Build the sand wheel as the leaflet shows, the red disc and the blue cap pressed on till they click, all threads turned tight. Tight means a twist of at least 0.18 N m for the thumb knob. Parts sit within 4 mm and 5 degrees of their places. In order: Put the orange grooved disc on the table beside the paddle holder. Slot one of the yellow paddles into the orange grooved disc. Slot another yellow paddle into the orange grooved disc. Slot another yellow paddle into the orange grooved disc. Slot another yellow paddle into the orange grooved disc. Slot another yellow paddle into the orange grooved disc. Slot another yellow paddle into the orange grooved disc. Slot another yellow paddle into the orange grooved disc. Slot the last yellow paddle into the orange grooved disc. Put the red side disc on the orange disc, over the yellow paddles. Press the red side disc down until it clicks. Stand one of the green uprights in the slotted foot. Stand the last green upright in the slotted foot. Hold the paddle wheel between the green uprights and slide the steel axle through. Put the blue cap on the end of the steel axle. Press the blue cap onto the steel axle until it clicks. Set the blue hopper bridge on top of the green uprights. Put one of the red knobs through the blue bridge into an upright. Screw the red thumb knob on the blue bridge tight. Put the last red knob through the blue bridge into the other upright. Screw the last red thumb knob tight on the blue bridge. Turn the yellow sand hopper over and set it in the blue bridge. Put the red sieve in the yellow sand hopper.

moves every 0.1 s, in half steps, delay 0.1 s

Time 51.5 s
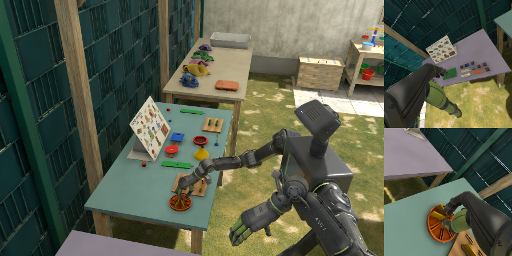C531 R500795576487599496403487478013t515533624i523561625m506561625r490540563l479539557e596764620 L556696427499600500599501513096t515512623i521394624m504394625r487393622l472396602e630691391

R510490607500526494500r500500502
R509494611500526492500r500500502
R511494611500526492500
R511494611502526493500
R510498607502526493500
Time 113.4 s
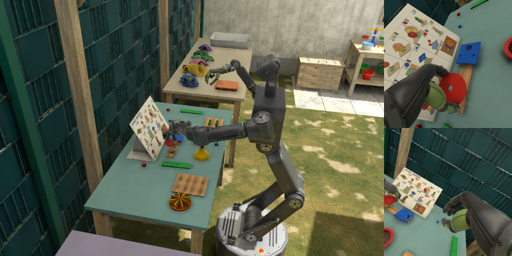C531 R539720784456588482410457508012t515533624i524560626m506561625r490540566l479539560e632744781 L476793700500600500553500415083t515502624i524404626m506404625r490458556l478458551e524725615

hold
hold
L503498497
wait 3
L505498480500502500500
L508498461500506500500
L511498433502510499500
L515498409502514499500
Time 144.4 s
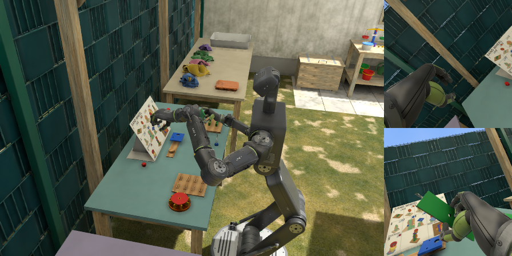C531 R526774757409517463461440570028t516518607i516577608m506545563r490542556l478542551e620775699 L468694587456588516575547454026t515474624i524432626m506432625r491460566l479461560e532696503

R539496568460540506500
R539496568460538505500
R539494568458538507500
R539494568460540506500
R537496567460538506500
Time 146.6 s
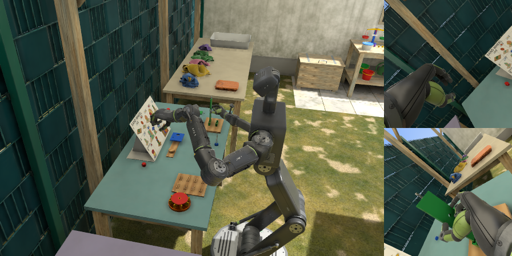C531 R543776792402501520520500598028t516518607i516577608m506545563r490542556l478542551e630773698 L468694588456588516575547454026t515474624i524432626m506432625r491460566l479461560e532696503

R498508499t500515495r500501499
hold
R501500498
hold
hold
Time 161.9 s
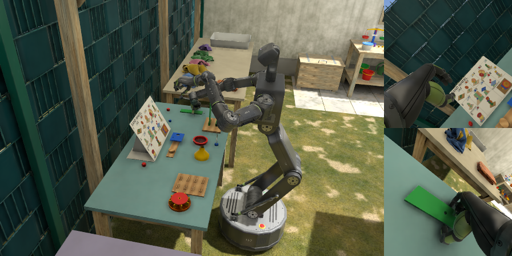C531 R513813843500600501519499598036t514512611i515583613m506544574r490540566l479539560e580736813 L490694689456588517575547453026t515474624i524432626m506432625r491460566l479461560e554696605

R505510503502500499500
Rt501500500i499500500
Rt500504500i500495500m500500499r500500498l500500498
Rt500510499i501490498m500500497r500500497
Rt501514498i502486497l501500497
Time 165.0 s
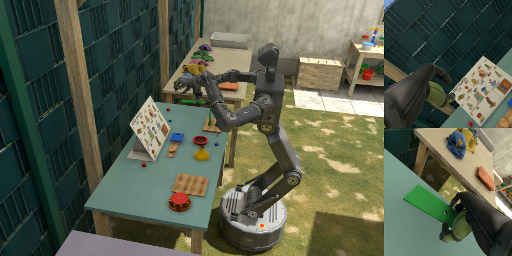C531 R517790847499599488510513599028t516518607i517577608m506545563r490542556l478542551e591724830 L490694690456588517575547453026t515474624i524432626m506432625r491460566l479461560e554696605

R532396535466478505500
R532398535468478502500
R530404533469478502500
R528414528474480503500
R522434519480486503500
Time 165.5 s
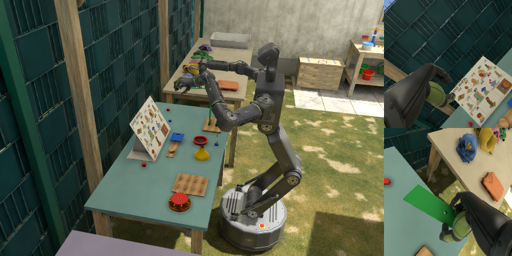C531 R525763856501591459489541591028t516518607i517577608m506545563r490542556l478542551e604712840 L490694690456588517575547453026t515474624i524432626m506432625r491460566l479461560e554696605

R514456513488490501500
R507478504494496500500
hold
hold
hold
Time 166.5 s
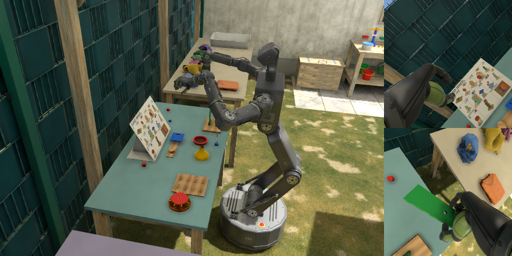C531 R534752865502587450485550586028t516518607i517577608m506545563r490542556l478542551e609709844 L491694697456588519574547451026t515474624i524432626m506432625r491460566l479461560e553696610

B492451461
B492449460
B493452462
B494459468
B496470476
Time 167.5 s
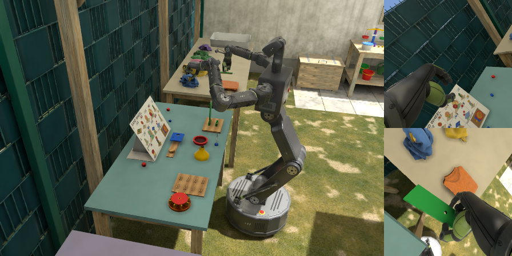C531 R577752911493586450500550587028t516518607i517577608m506545563r490542556l478542551e649709877 L504694753460588526564547439027t515474624i524432626m506432625r491460566l479461560e551696657

hold
hold
hold
hold
hold
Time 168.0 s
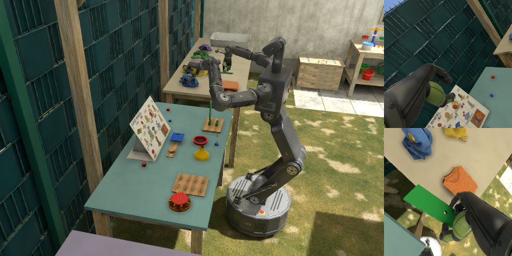C531 R578753912493586450500550586028t516518607i517577608m506545563r490542556l478542551e649709877 L506694755460588525564547438027t515474624i524432626m506432625r491460566l479461560e550696658

hold
R500500485494506500500
R499502471485514498500
R495506450474524497500
R492510430465532495500
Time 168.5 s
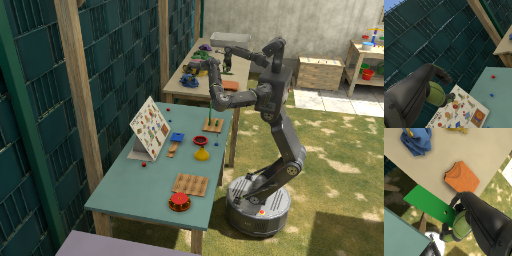C531 R577753907490582444507557582028t516518607i517577608m506545563r490542556l478542551e648710877 L505694755460588525564547439027t515474624i524432626m506432625r491460566l479461560e550696658

R488512418461538494500 L501498498
R490512416457540493500
R489514414455542493500
R491514411457542495500
R491514413457540495500e523524500
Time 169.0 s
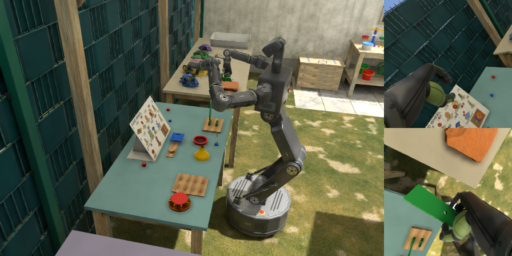C531 R572757884469557424535581547028t516518607i517577608m506545563r490542556l478542551e648716877 L505694755460588525564547439027t515474624i524432626m506432625r491460566l479461560e550696658

R491514413455540493500
R490514409455542493500
R490514409455542495500
R490514409455542495500
R490514409457542495500
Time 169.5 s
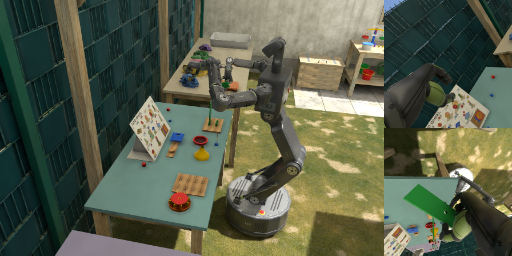C531 R568760860441527424548587494028t516518607i517577608m506545563r490542556l478542551e657723876 L505694755460588525564547439027t515474624i524432626m506432625r491460566l479461560e550696658

R490512408457540495500
R491512405455540493500
R489512406455542495500
R489514406457542495500
R489512406457542495500e524522489
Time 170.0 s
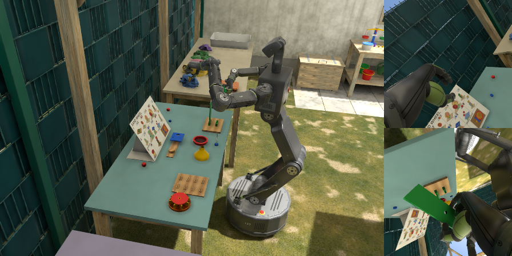C531 R564763836416504446541571442028t516518607i517577608m506545563r490542556l478542551e668730874 L505694754460588525564547439027t515474624i524432626m506432625r491460566l479461560e550696658

R489512404455542495500
R489512404455542495500
R489512404457542495500
R487510404457542495500
R486510402457542495500
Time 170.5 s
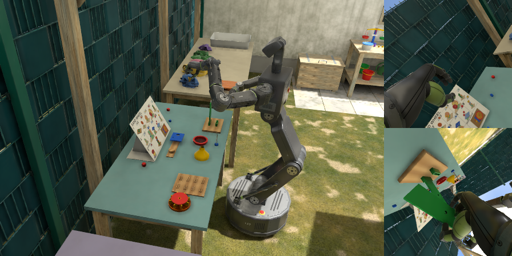C531 R560767812402495483514537408028t516518607i517577608m506545563r490542556l478542551e672740870 L505694754460588525564547439027t515474624i524432626m506432625r491460566l479461560e550696658

R487510406457540495500
R489510412459538494500
R492514430470530496500
R495518452481520497500
R498518476489512499500e514544443
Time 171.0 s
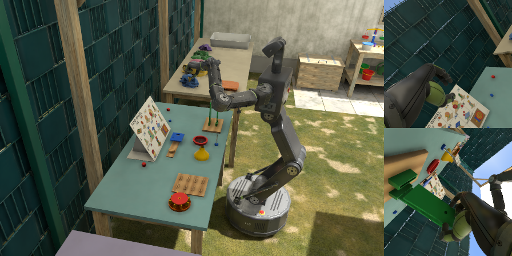C531 R556771791401500517483503401028t516518607i517577608m506545563r490542556l478542551e669763852 L505694754460588525564547439027t515474624i524432626m506432625r491460566l479461560e550696658

R500514492e515524463
R502506499
hold
hold
hold
hold
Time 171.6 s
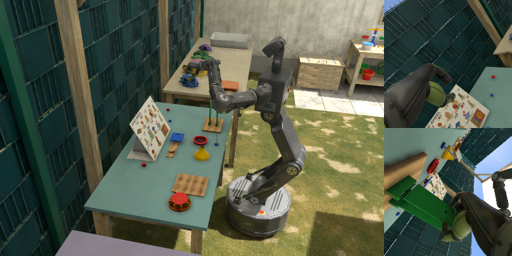C531 R556774789402501520480500402028t516518607i517577608m506545563r490542556l478542551e672769843 L505694754460588525564547439027t515474624i524432626m506432625r491460566l479461560e550696658

hold
R502498501
R503498503
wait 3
R502500499
R504504499499500502500
R504506501499500504500
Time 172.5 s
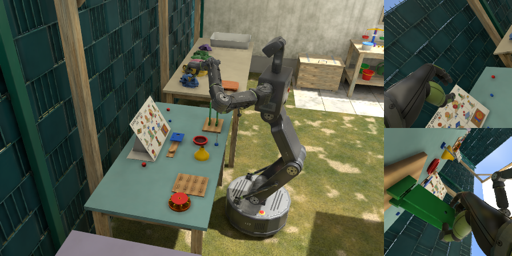C531 R556774789402501520480500402028t516518607i517577608m506545563r490542556l478542551e672769843 L505694754460588525564547439027t515474624i524432626m506432625r491460566l479461560e550696658

R502506501
R502508501
R502508501
R502506499
hold
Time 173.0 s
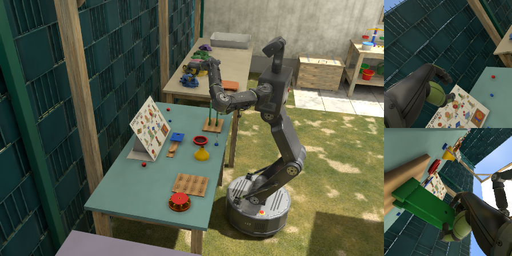C531 R556776789402499520480500402028t516518607i517577608m506545563r490542556l478542551e675771839 L505694754460588525564547439027t515474624i524432626m506432625r491460566l479461560e550696658

hold
hold
R502506501
R502512501
R502516499
R502516499
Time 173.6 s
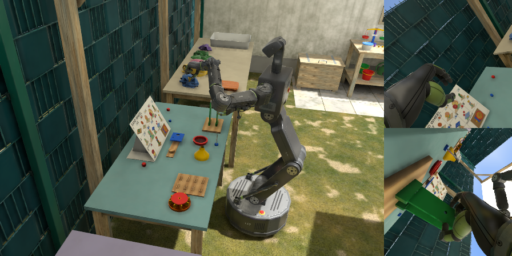C531 R556778790402499520480500402028t516518607i517577608m506545563r490542556l478542551e676772837 L505694754460588525564547439027t515474624i524432626m506432625r491460566l479461560e550696658

R502514499
R502508499
hold
hold
R502500499t501508498i500492498
R501498498t501500500i500499500
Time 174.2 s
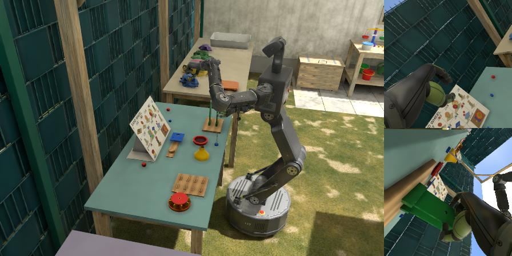C531 R556781789402499520480500402028t516518607i517577608m506545563r490542556l478542551e677774834 L505694754460588525564547439027t515474624i524432626m506432625r491460566l479461560e550696658

Rt500498500i500502500
Rt499496503i500504503
R502498499t499495505i499506506m500499503r500499502l500499501
Rt499495505m500500506r501497503l501498505
Rt500497503i499501502m500500506r500499506l500499504
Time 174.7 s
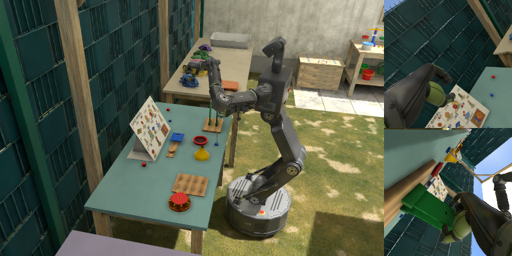C531 R556781789402499520480500402034t515513610i516582612m506545563r490542556l478541551e677774834 L505694754460588525564547439027t515474624i524432626m506432625r491460566l479461560e550696658

Rm500500506r500499504l501498504
R510498499m500499505r500500503l501499504
R522498496m500499504r500500502l501499504
R540494494m500500503r500500502
R552488492r500500502
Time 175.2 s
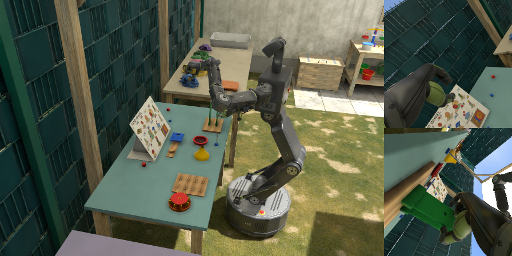C531 R558781789402499520480500402037t515511613i515583614m506543573r490540563l479539558e679773833 L505694754460588525564547439027t515474624i524432626m506432625r491460566l479461560e550696658

R553486490r500500502
R545488492r500500502
R528492497
hold
R502498499
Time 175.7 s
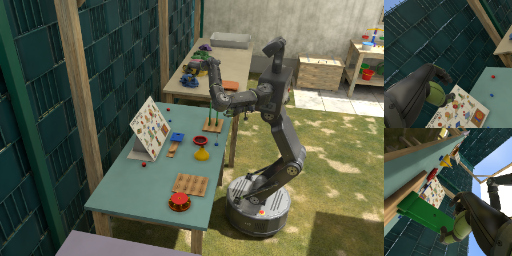C531 R569779786402499520480500402038t515511613i515583614m506544574r490540566l479539559e690771831 L505694754460588526564547439027t515474624i524432626m506432625r491460566l479461560e550696658

hold
hold
hold
hold
Ri499501501
Rt501496505i499506507
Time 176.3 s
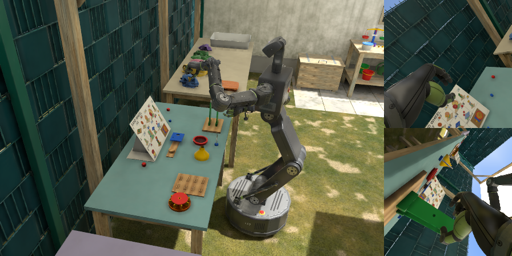C531 R569779786402499520480500402038t515511613i515583614m506544574r490540566l479539559e690771831 L505694754460588525564547439027t515474624i524432626m506432625r491460566l479461560e550696658

Rt501488510i499514511
Rt499482509i501519508
Rt500483505i501515503
Rt500489501
hold
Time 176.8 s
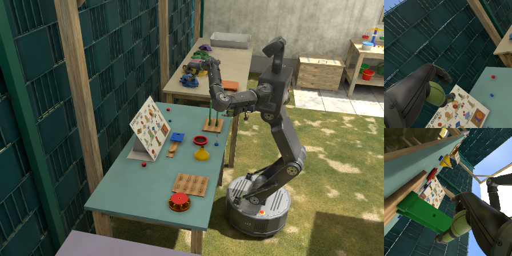C531 R569779786402499520480500402069t515491624i515605624m506544574r490540566l479539559e690771831 L505694754460588525564547439027t515474624i524432626m506432625r491460566l479461560e550696658

hold
hold
B498502501
B494510506
B487522513
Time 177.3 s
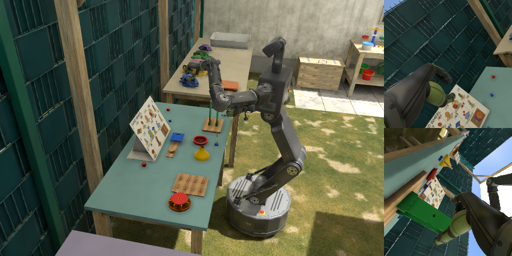C531 R569779786402499520480499402071t515488623i515604624m506544574r490540566l479539559e690771831 L505694754460588525564546439027t515474624i524432626m506432625r491460566l479461560e550696658

B480532519
B474541524
B470547528
B467551531
B466552532
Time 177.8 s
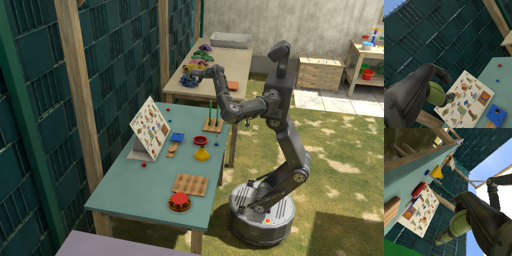C531 R570779754401499511489500401071t515488623i515604624m506544574r490540566l479539559e687771812 L509694716458588522569547445027t515474624i524432626m506432625r491460566l479461560e560696628

B467551531
B470547529
B474541525
B479533520
B485524514
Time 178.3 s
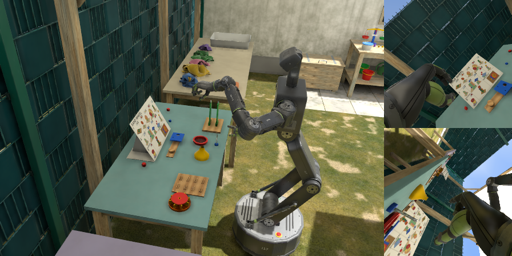C531 R574779715400499501499500400071t515488623i515604624m506544574r490540566l479539559e684771785 L518694670456588518574547452027t515474624i524432626m506432625r491460566l479461560e579695589

B492513507
hold
hold
hold
hold
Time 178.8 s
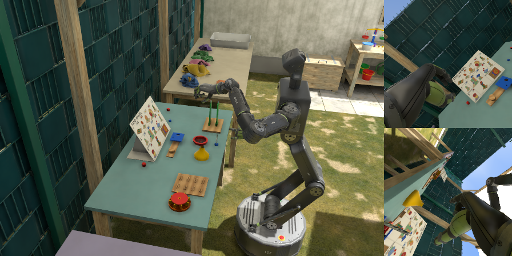C531 R576779709400499499501499400071t515488623i515604624m506544574r490540566l479539559e685771778 L520694665455588516575547453027t515474624i524432626m506432625r491460566l479461560e583695580

hold
hold
hold
hold
hold
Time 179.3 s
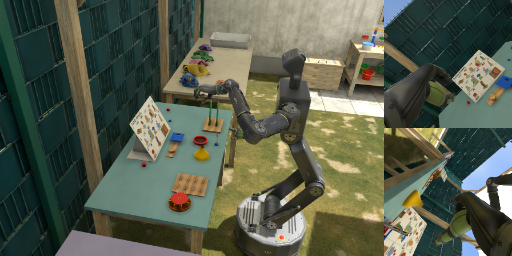C531 R575779708400499499501500400071t515488623i515604624m506544574r490540566l479539559e684771778 L520694663455588516575547454027t515474624i524432626m506432625r491460566l479461560e584696579

hold
hold
hold
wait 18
R502496499501500502500
R501490496504496507500
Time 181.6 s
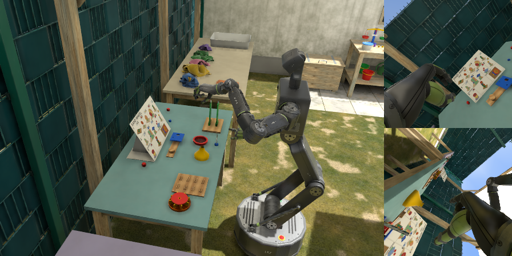C531 R575779709400499499501500400071t515488623i515604624m506544574r490540566l479539559e684771778 L520694663456588516575547454027t515474624i524432626m506432625r491460566l479461560e584696579

R498480486510492516500
R498470476520486528500
R499458465530478542500
R503452456537474552500
R508450446544468563500e453506504
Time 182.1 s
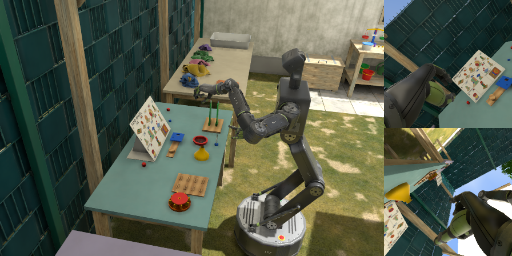C531 R575770701405475483512520403071t515488623i515604624m506544574r490540566l479539559e679772779 L520694663456588516575547454027t515474624i524432626m506432625r491460566l479461560e584696579

R519452439552464571500e446504506
R528464435561460579500e438500508
R534482435565456586500e432498510
R536502443570454591500e428494509
R536524455575452594500e424490510
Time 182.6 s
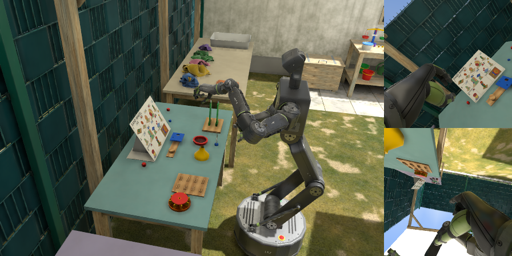C531 R583761682454444431506575435071t515488623i515604624m506544574r490540566l479539559e664772780 L520694663456588516575547454027t515474624i524432626m506432625r491460566l479461560e584695579

R528544472581450594500e420484511
R511564493585450591500e420478509
R491574519588450588500e421474507
R470574543591452583500e423470508
R451564565591456575500e427466507
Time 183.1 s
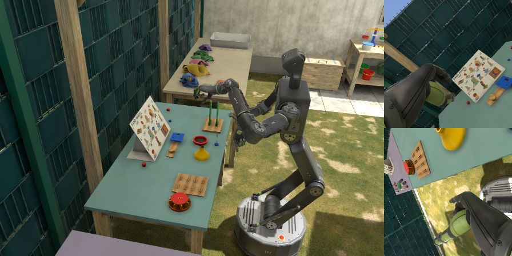C531 R588779678524508403446584494071t515488623i515604624m506544574r490540566l479539559e644768783 L520694663456588516575547454027t515474624i524432626m506432625r491460566l479461560e584695579

R435548584588462567500e431462506
R426530594586468560500e438462506
R421510598582474551500e443462503
R424490595576480544500e451464501
R433476588568486536500e459466503
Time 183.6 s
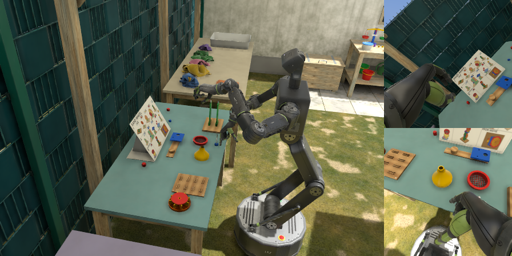C531 R569791704521586453407533519071t515488623i515604624m506544574r490540566l479539559e626758785 L520694663456588516575547454027t515474624i524432626m506432625r491460566l479461560e584696579

R444468577555492529500e466470503
R455466564546496523500e473476501
R470472550535498515500e481482499
R482478532522500511500
R492488515510500506500
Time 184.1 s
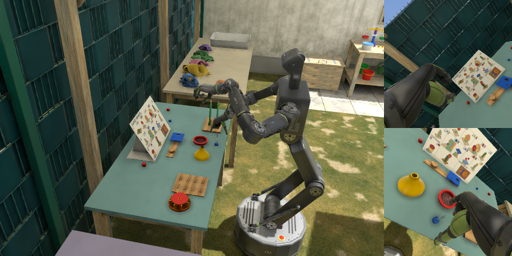C531 R555784723501600497402502521071t515488623i515604624m506544574r490540566l479539559e618750785 L520694663456588516575547454027t515474624i524432626m506432625r491460566l479461560e584695579

R499496504
hold
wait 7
R502500501t500515501i500489501
Rt500516501i500488501
Rt499514500i500487500
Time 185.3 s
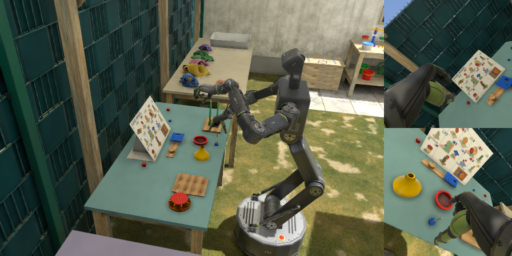C531 R554784724500600499402500521066t515491624i515602625m506544574r490540566l479539559e617749785 L520694663456588516575547454027t515474624i524432626m506432625r491460566l479461560e584695579

Rt499512500i500489500
Rt500514500i500488500
Rt500514500i500487500
Rt500511500i500488500
Rt500509500i500488500
